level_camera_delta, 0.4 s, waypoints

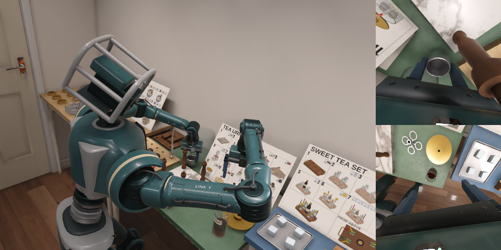R 242 622 819, 0 100 1, 96 0 -29, 110. L 81 859 1278, 3 99 14, -98 0 20, 55. Base. Camera 907, 3 45 89, 100 -7 0

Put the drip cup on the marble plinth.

R500500500 L496358484499498500491
